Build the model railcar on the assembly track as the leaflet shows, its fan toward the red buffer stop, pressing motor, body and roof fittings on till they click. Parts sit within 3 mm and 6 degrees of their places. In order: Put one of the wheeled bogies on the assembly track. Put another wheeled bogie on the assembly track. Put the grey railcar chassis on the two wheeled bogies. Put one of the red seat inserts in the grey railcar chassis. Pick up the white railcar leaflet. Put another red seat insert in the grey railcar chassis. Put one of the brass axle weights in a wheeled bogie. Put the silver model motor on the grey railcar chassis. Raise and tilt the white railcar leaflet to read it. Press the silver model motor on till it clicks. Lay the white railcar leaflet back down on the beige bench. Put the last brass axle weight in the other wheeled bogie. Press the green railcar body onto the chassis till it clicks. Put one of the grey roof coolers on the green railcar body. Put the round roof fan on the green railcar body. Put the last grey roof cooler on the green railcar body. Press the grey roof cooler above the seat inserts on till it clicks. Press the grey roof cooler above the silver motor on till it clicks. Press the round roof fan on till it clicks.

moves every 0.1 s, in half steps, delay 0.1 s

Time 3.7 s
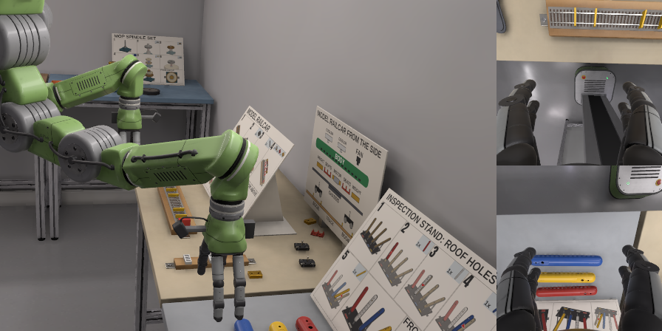C519 R501636469500600500473500596126t518426647i518574647m482574647r482426647e433588504 L425635636500600500527500404126t518574647i518426647m482426647r482574647e353594621

R497498501 L497500501
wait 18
R497492501 L497494501
R497478501e500482500 L497480501e500482500
R498462503e500466500 L496462503e502464501
R498450503e500454500 L496452503e502454501
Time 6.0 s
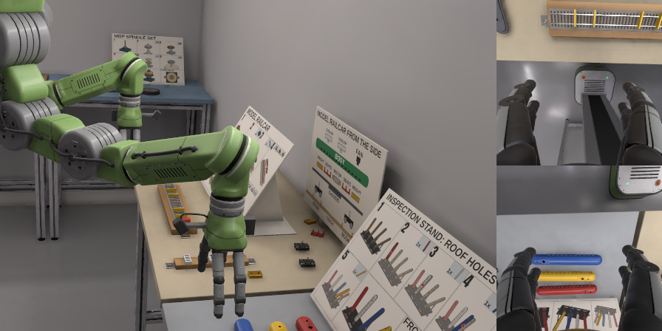C519 R501631469500600500473500596126t518426647i518574647m482574647r482426647e433584504 L425631636500600500527500404126t518574647i518426647m482426647r482574647e353590621

R496450503e500454500 L496452503e502454501
R497456501e500456500 L499458502e502458501
R497472501e500468500 L499472502e500468500
hold
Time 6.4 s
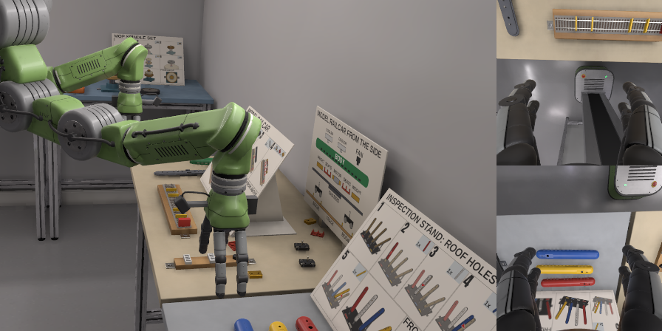C519 R501623469500600500473500596126t518426647i518574647m482574647r482426647e434576504 L425622636500600500527500404126t518574647i518426647m482426647r482574647e353582621

hold
L497500501
hold
hold
R497502517500504500500t500504500i500496500m500496500r500504500 L497498519500496500500t500495500i500505500m500505500r500495500
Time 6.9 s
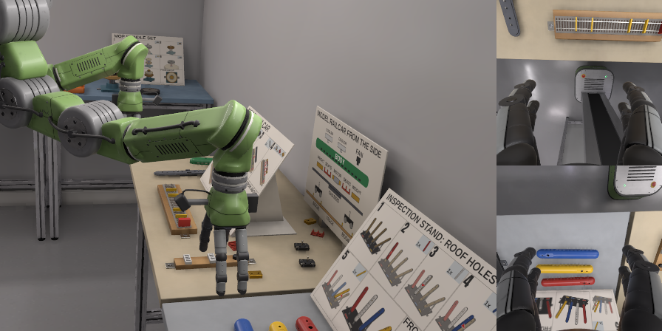C519 R501623469500600500473500596126t518426647i518574647m482574647r482426647e433576504 L426622636500600500527500404126t518574647i518426647m482426647r482574647e353581621

R499510534500510500500t500510500i500490500m500490500r500510500e498504508 L499500538500488500500t500490500i500510500m500510500r500490500e514510499
R502520554500518500500t500512500i500489500m500489500r500511500e498500512 L501500560500480500500t500489500i500512500m500512500r500488500e522512501
R505530569498524499500t500510500i500489500m500489500r500511500 L501500569500478500500t500490500i500511500m500511500r500489500
R506536584498528499500t500507500i500489500m500489500r500511500 L498498549500484500500t500493500i500511500m500511500r500489500
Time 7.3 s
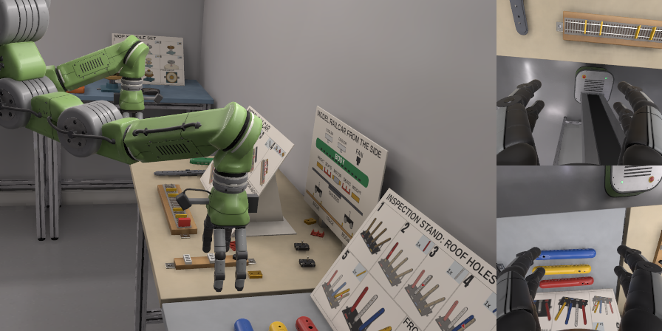C519 R501626477499600500482500598109t518438647i518563647m482563647r482437647e432577509 L426622645500600500536500407109t518563647i518438647m482438647r482562647e357583622

R504538587500530500500t500505500i500489500m500489500r500511500 Lt500495500i500511500m500511500r500489500
R501522556501520498500t500505500i500489500m500489500r500511500 Lt500495500i500511500m500511500r500489500
R497506521t500506500i500489499m500489499r500511499 Lt500494500i500511498m500511498r500489498
R497498501t500507500i500489494m500489494r500511494 Lt500492499i500511493m500511493r500489493
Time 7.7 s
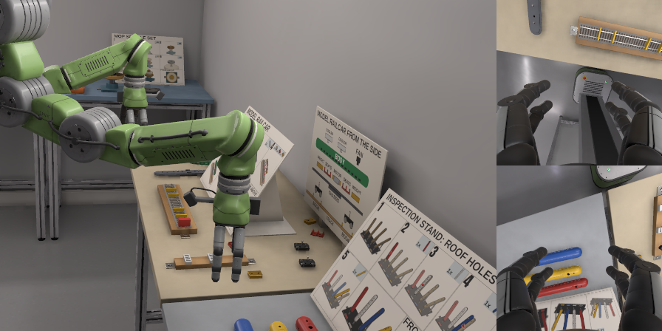C519 R503632491500600499499501600088t518445647i518549647m482549647r482451647e430583514 L426622649500600500541500409087t518555647i518451647m482451647r482549647e357583622

Rt500508500i500488489m500488489r500512489e508514498 Lt500491500i500512488m500512488r500488488
Rt500509497i500488485m500488485r500512485e508514498 Lt500491497i500511486m500511486r500489486
Rt500509494i500489490m500489490r500511490 Lt500491493i500504493m500504493r500496493
Rt500509491i500497495m500497495r500503495 Lt500491491i500502496m500502496r500498496
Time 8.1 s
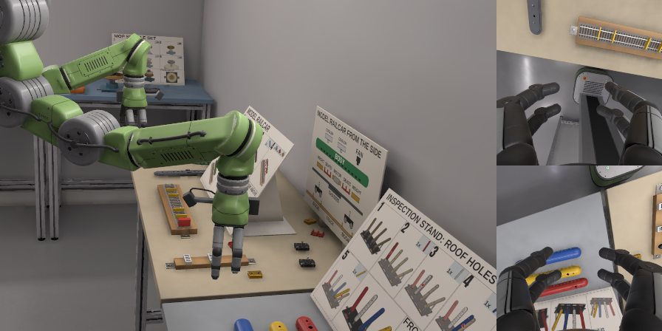C519 R503633490500600500499500600060t518457645i518532634m482532634r482468634e430584514 L426622649500600500541500409060t518543645i518467633m482467633r482533633e357583622

Rt500510488i500498499m500498499r500502499 Lt500494492i500501498m500501498r500499498
R497498501500500500500t500511489i500498499m500498499r500502499 L497500501t500496494
R497498501t500508496i500494498m500494498r500506498 Lt500497495
Rt500507501i500482493m500482493r500518493 Lt500497495
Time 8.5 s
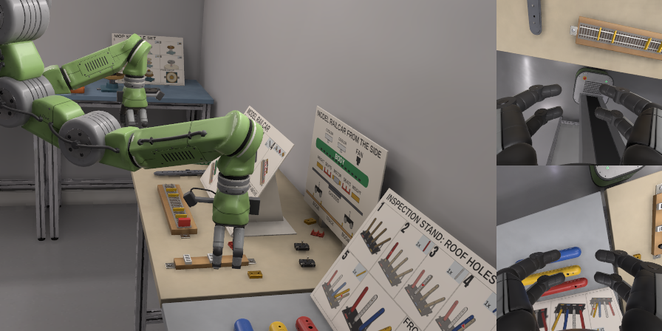C519 R503633491500600500499500600042t518470632i518528631m482528631r482472631e430584514 L426623649500600500541500409050t518535635i518469631m482469631r482531631e357583622

Rt500498500i500500501m500500501r500500501 Lt500498500i500504499m500504499r500496499
R499500511500502500500t500499498i500505502m500505502r500495502 Lt500494501i500510497m500510497r500490497
R500504525500506500500i500509503m500509503r500491503 Lt500499498i500499500m500499500r500501500
R502510542500512500500t500501499 Lt500501497
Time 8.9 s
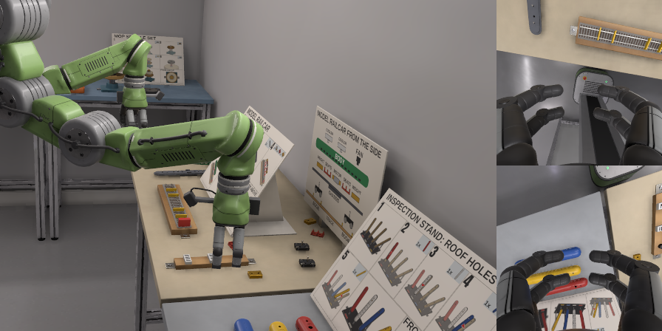C519 R503633492500600500500500600037t518472631i518525630m482525630r482475630e430584515 L426623649500600500541500409039t518530633i518474629m482474629r482526629e357583622

R504514559500518500500
R504516575500522500500 Lt500501500
R504520587500526500500
R506522592501528498500
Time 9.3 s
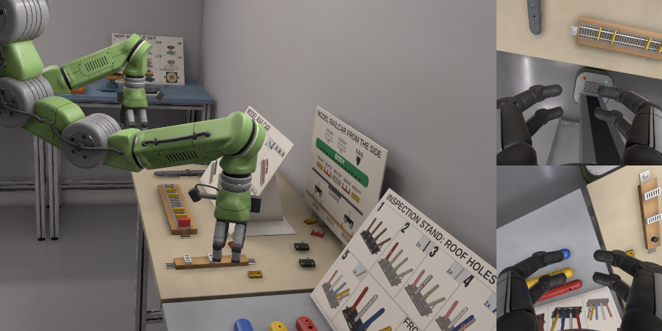C519 R504636505500600500514500599039t518472631i518527631m482527631r482473631e430588520 L426623649500600500541500409047t518532630i518469630m482469630r482531630e357583622

R508524593501528498500
R505520585500524500500
R504516571500522500500
R502512554503516499500
